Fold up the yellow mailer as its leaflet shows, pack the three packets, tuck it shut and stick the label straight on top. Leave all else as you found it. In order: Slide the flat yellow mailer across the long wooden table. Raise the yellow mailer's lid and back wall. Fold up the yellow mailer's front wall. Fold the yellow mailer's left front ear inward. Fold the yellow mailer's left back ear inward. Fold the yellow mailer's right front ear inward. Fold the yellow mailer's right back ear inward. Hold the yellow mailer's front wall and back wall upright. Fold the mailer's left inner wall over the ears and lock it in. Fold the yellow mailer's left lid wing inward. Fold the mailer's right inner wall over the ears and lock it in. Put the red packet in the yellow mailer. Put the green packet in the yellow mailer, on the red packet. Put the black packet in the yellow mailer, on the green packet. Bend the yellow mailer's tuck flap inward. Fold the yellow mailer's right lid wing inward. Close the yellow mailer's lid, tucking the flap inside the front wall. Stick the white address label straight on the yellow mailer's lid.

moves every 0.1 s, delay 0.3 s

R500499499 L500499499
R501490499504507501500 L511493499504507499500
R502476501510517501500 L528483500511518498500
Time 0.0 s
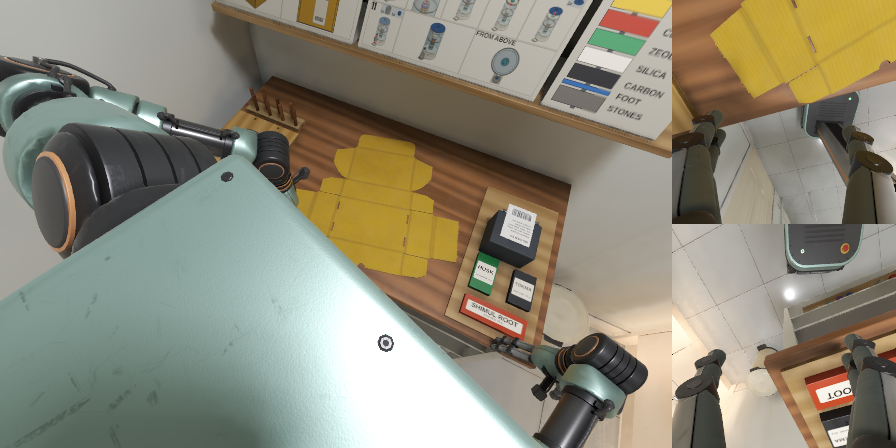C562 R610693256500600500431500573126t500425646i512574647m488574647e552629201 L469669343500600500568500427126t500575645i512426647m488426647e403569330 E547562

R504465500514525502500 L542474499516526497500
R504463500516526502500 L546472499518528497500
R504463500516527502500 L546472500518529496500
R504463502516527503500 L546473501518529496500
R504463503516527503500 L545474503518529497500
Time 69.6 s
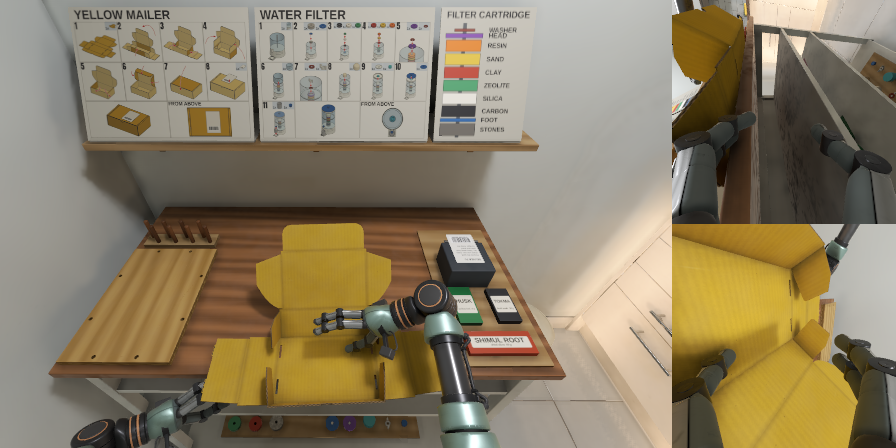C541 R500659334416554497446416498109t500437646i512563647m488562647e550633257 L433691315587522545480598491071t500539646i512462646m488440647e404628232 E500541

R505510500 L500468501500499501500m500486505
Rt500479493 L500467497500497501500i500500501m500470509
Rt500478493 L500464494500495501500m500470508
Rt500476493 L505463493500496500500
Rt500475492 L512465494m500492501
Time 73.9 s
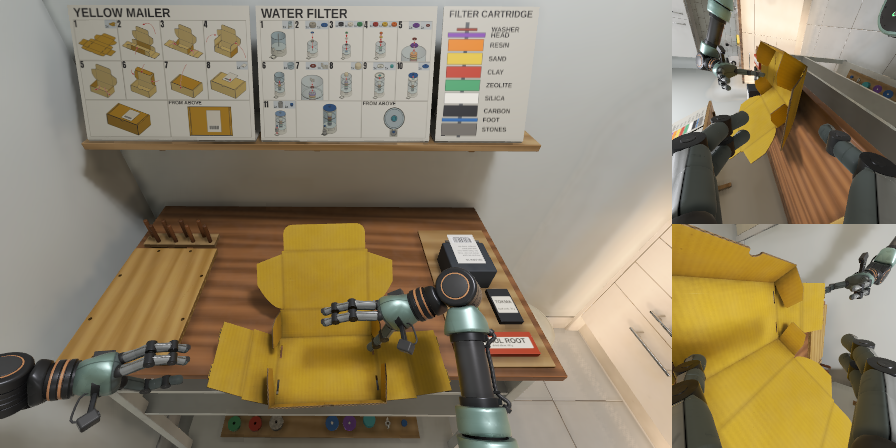C541 R508642329416555497445416498126t500412638i512571647m488571646e558633255 L425642312587542524459591490079t500549646i512453647m488453647e364580228 E500541

R523514499477512502500t500495497i500506496m500506496 L549491517499505503500t500509500i500491500m500491500
R519521499473514502500t500498499i500502499m500502499 L552492518499504503500t500502500i500498500m500498500
R516523500471515503500t500493495i500508495m500508495 L554499515499503503500t500507500i500493500m500493500
R515523499472515502500t500498499i500502499m500502499 L554507512
R513523499472515502500t500492494i500509494m500509494 L553514508500501501500t500504499
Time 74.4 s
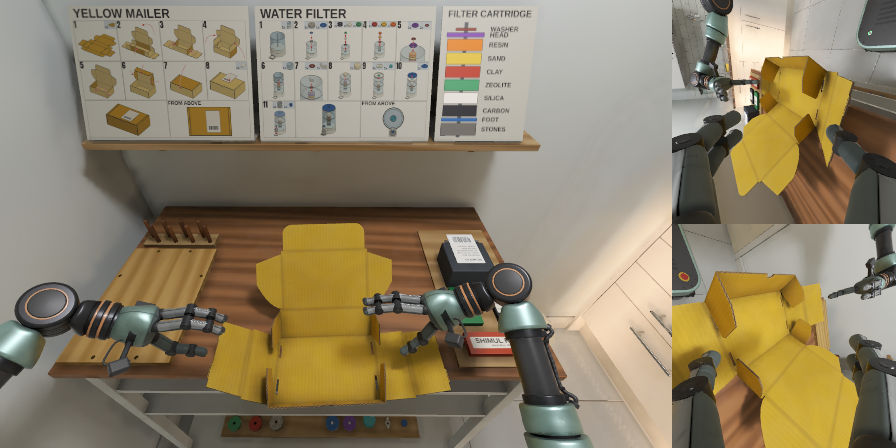C541 R526639328416553495447417516126t500420643i512578645m488578644e579631255 L440632319585552508448586496094t500556646i512445647m488445647e379608238 E500541

R510524499472515502500t500499499i500501499m500501499 L553518506
R505525500472515502500t500492493i500509493m500509493 L551520505
R499526500472515502500t500497498i500503498m500503498 L550522505
R492529501471515502500t500490492i500511493m500511493 L544530505
R487530502472515501500t500495497i500505497m500505497 L536537503
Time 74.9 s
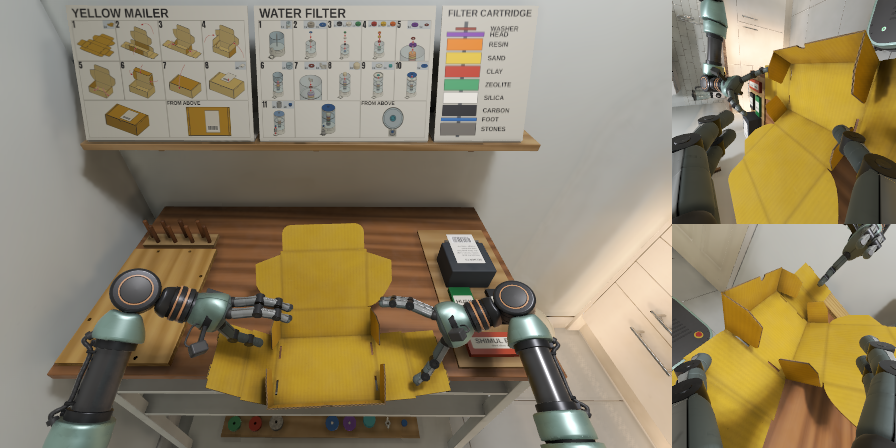C541 R533652328411545493463440571126t500412638i512586639m488587639e583630253 L470636326584555503446584497109t500564645i512437647m488437647e414630249 E500541

R483529502472515501500t500490492i500511493m500511493 L521543501
R484527501474514501500t500493494 L509543500
R489518500483509501500 L499534499
L494521499
L494510498
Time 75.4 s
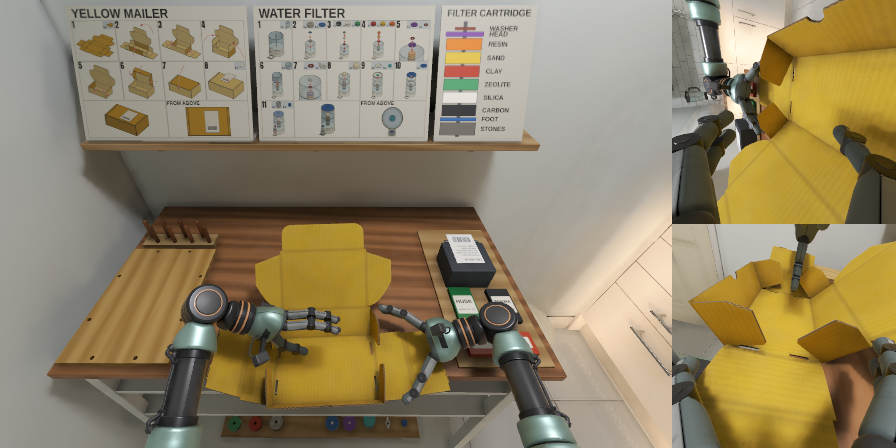C541 R530665329408539495485478596126t500404631i512595634m488595633e577632253 L489650328584554503446584497109t500564645i512437647m488437647e440635248 E500541

Lt500509499
L499504499t500513499
Lt500515498
Lt500518497
Lt500520496
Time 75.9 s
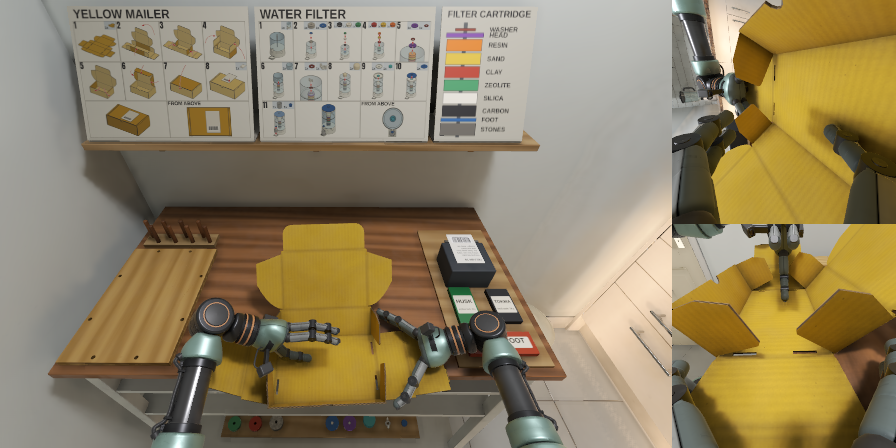C541 R527671330407537497496498600126t500398626i512603629m488603628e575632254 L489661329584555504445584498099t500554646i512437647m488437647e440635248 E500541

Lt500522496
R500499499 Lt500523495
Lt500525494
Lt500526493
Lt500527493
Lt500527492
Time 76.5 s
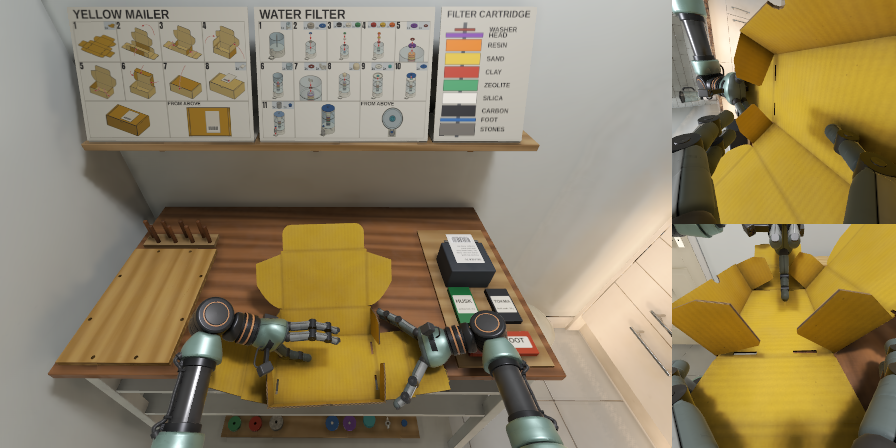C541 R527671330407537497495497600126t500398626i512603629m488603628e575632254 L489661329584555504445584498101t500555647i512437647m488437647e440635248 E500541

R495500500 L498508499t500528492
R486502499 L496510499t500528491
R480504499501501500500 Lt500529491
R479503498 L496510499
R485499497500500501500t500502501i500498501m500498501 Lt500531490
R494494496498500504500t500509507i500492506m500493506 Lt500532490
R501491495497500506500t500513509i500488509m500490508 Lt500533489
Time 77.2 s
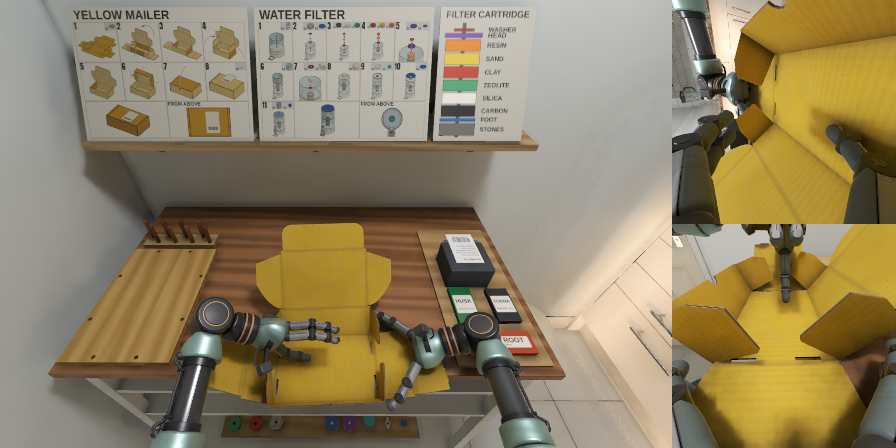C541 R522672330407537497496497600126t500398626i512603629m488603628e572633254 L489661330584555504445584498102t500556647i512437647m488437647e440635249 E500541

R503491494497499507500 Lt500534489
R502492495498499506500t500510506i500489507m500490506 Lt500535488
Rt500508504i500491505m500491504
Rt500508505i500491505m500492504 Lt500536487
R499499501t500512507i500488505m500488504 Lt500537487
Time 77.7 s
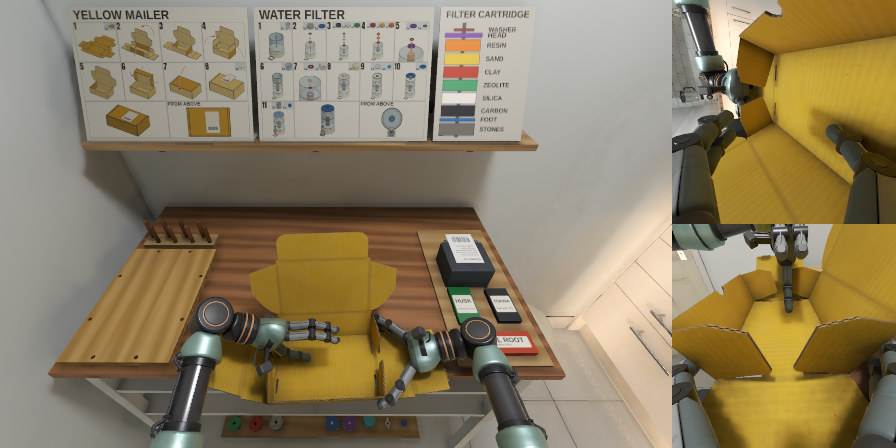C541 R520670327405530497497499600126t500408633i512597633m488594635e571633252 L489661330584555504446584498102t500556646i512437647m488437647e439635249 E500541

Rt500513508i500487506m500486506 Lt500537486
Rt500513507i500488505m500485506 Lt500538486
R497500500t500512505i500491504m500484506 Lt500538485
R495500499t500513506i500490505m500481507
R494500499t500514506m500479508 L495511498t500538485
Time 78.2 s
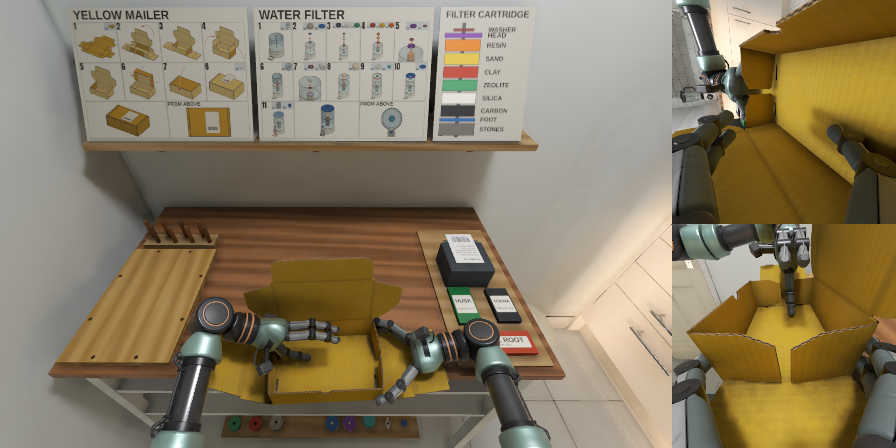C541 R521669327404527496496500600126t500416638i512586638m488584640e572633252 L489661330584554504446584498103t500557646i512437647m488437647e439635249 E500541

Rt500515506i500490505m500478508
Rt500517506i500489505m500475508
Rt500518507i500488506m500473509 Lt500534487
Rt500519507i500488505m500471509 Lt500533487
Rt500520507i500487505m500469509 Lt500532488
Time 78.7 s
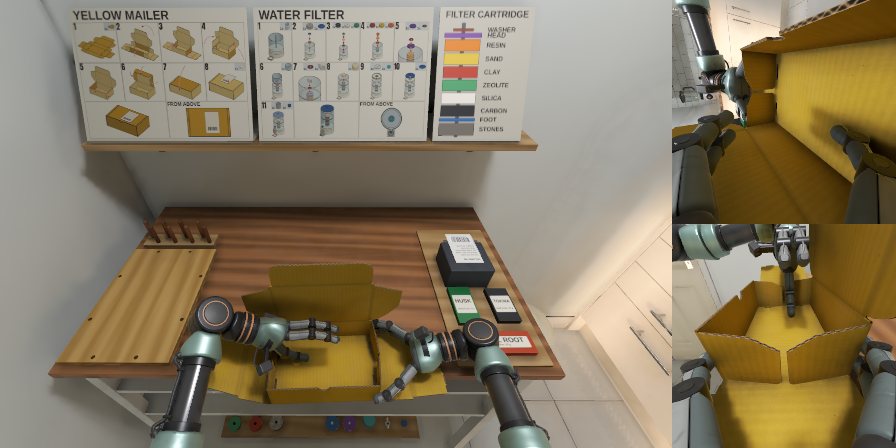C541 R520668327404527496496500600126t500419641i512581641m488581642e571633252 L489660330584555504445584498106t500561645i512437647m488437647e439635249 E500541

Rt500522507i500487505m500467509 Lt500531488
Ri500487505m500466509 Lt500530489
Rt500523508m500465509 Lt500530489
Rt500521508i500488505 Lt500529490
Rt500519507i500491504m500466509 Lt500529490
R498500500500500500500t500515506i500494503m500471508 Lt500528491
Lt500528491
Lt500528491
hold
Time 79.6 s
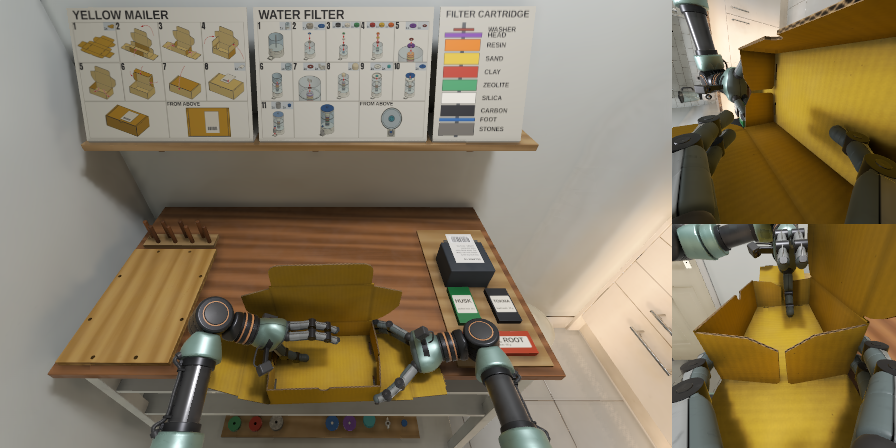C541 R520668327404527497497500600126t500417641i512580642m488579643e571633252 L489661330583555504445583498105t500559644i512437647m488437647e439635248 E500541

R499500500500500500500
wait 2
Lt500528492
Rt500516506i500496501
R499500500500500500500
Lt500530491
hold
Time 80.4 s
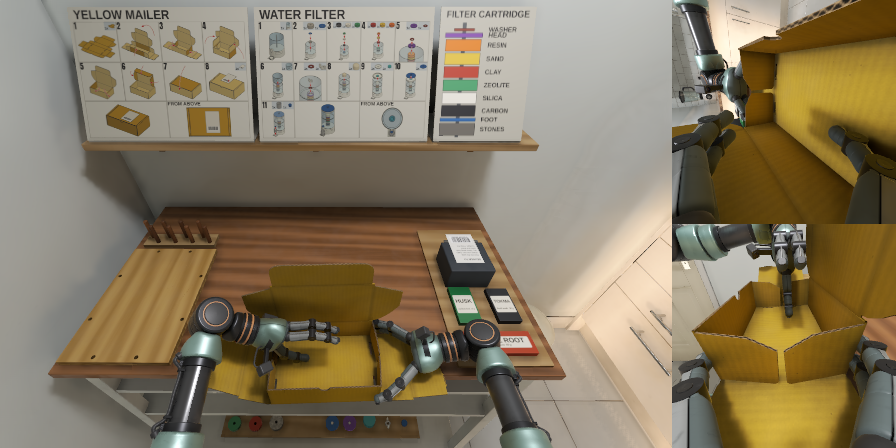C541 R521668327404527498498499600126t500416640i512579643m488578644e572633251 L489661330583555504445584498104t500558644i512437647m488437647e440635248 E500541

Lt500532490
Rt500509504i500498501m500484505
Rt500502501i500499500m500497501 Lt500533490
Rt500499499i500501499m500501499
Rt500498499i500502499m500501499
R498500500t500499499 Lt500533489
R495500499500499499500
R493500498 Lt500534489
R493500499499499500500t500499500i500505498m500503499
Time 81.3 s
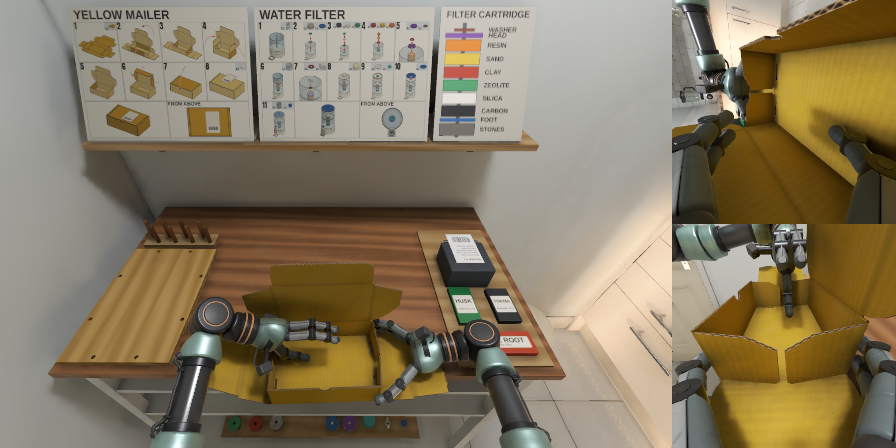C541 R521668327404527498498500600126t500414638i512581641m488580642e572633252 L489661330584555504445584498104t500559645i512437647m488437647e440635249 E500541

R493500500t500502502i500501500m500499501
Rt500508504i500494503m500493503
Rt500512506i500490505m500489505 Lt500534488
Ri500490505 Lt500535488
R497500500t500518508i500485506m500483507
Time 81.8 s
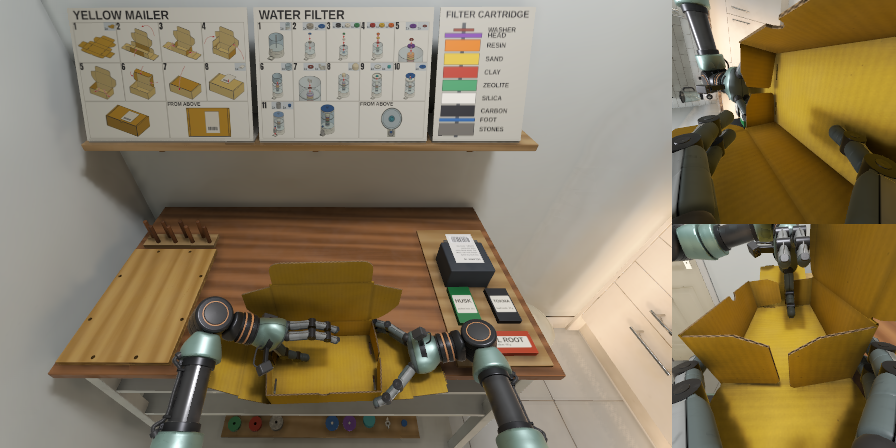C541 R519669326404527497497500600126t500411637i512586639m488585640e570634252 L489660330584555504445584498105t500559645i512437647m488437647e439635249 E500541

Rt500524509i500479507m500476508
Rt500523508i500480507m500477508 Lt500536487
hold
Rt500520507i500483506 Lt500536486
Rt500519507i500484506m500479507 Lt500537486
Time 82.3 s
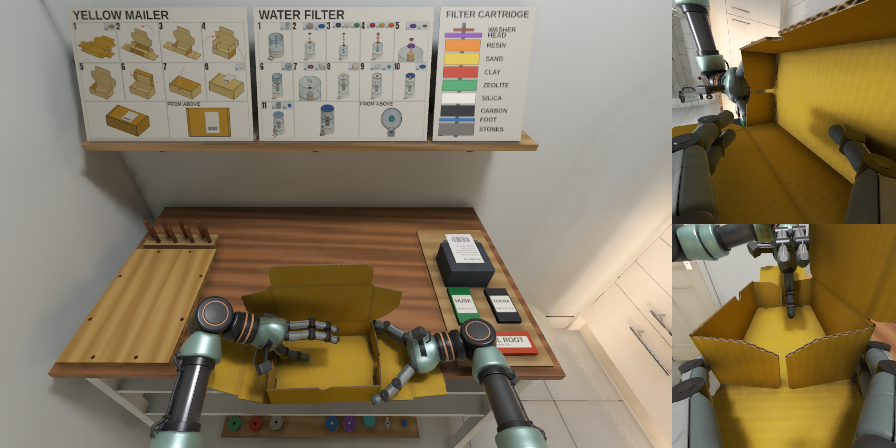C541 R519668327404527496496500600126t500417640i512581641m488581642e570634252 L489660330583555504445584498105t500559646i512437647m488437647e439635249 E500541

Rt500516507i500487506m500482507 L497512499t500537485
Rt500514506i500488505m500484506 L500507499
Rt500511505i500491504m500487505 L503501499t500527491i500501499m500501499
Rt500507503i500494503m500491504 L502487498t500507500i500503500m500503500
Rt500506503m500490504 L497473497t500488504i500511502m500510502
Rt500508504 L488458496500501498500t500470504i500518502m500518502
Rt500510505i500492504m500488505 L480452494t500464501i500522501m500522501
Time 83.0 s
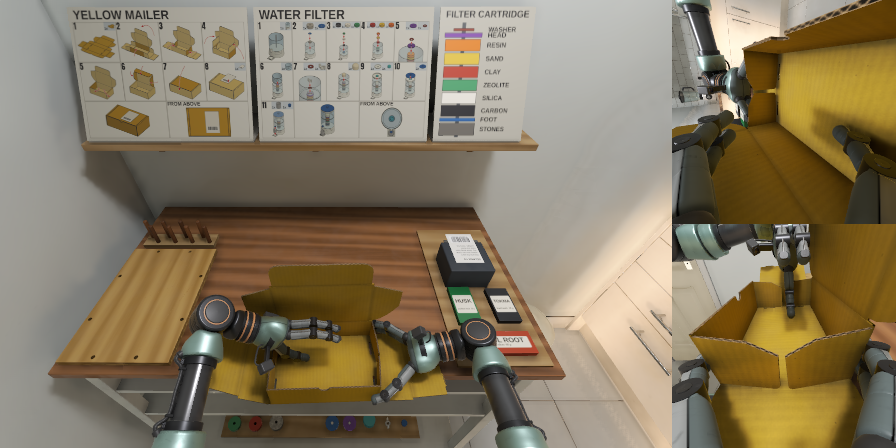C541 R519668326404527496496500600126t500417640i512580642m488581642e570634252 L490659330583555504445583498110t500565645i512438647m488438647e441635249 E500541

Rt500511505 L468460494t500507497i500496498m500495498
Rt500512505i500491504m500488505 L458471495t500514497i500491498m500492498
Rt500510505i500493503m500489505 L450478495t500514498i500490498m500491498
L447479495t500502499i500499499m500499499
Rt500508504i500494502m500490504 L449482494t500495500i500502500m500501500
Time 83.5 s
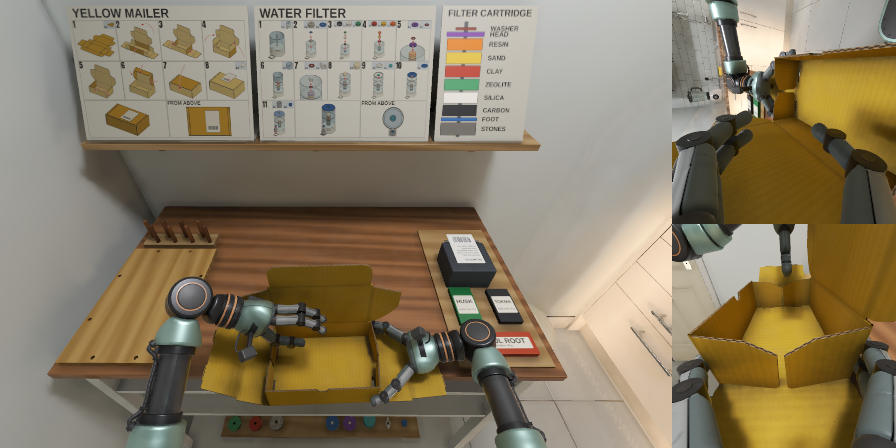C541 R518668326404527497497500600126t500416639i512580642m488580642e570634250 L483641327584555503445584498069t500542648i512456648m488456648e432634250 E500541

Rt500507503i500496502m500492503 L448483494t500495500m500502500
Rt500505503i500497502m500493503 L449491490501499499500t500493500i500503500m500503500
Ri500498501 L448499486501497498500t500499500i500501500m500501500
Rt500506503i500496502 L448505482501496497500t500498500i500504500m500504500
Rt500505503i500498501m500494503 L450508481501495496500
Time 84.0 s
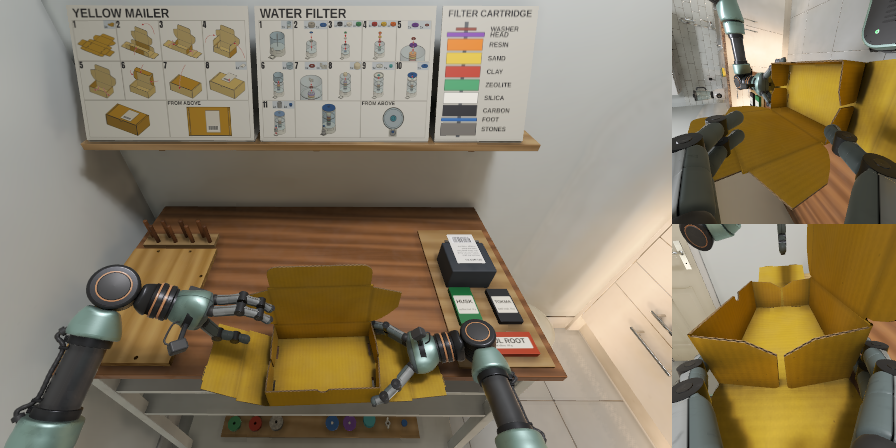C541 R519668326404527497497500600126t500415639i512580642m488580643e571634250 L458631325584555503446584498088t500553646i512448647m488448647e399623248 E500541

Rt500503501i500499500m500495502 L453514480501493495500t500489500i500510500m500510500
Rt500502501m500496502 L459522480502490493500t500497500i500505500m500505500
Ri500499500 L473534481503484490500t500499500i500504500m500504500
Rt500504502i500498501m500494502 L487545482504480488500t500501500i500503500m500504500
Rt500508504i500495503m500491504 L499552483504478487500t500499500
